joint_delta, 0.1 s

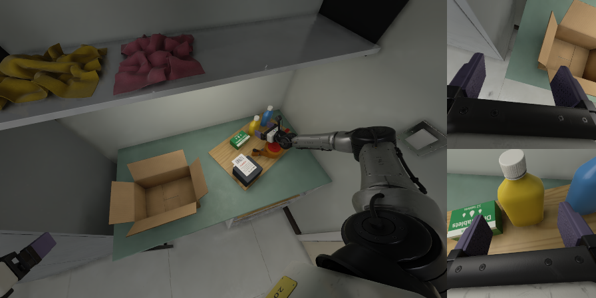R joints 31 72 -76 78 -82 -26 -13, 514 -580 110, 94 0 -34, 0 -100 0, 94. L joints 72 78 -72 130 -122 61 46, 483 338 387, 66 -14 -74, -21 -98 0, 94. Torso joints 487. Base. Camera 214 -43 802, 41 -33 -85, -62 -78 0

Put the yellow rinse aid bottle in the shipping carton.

R502495501494500503501500 B500500500
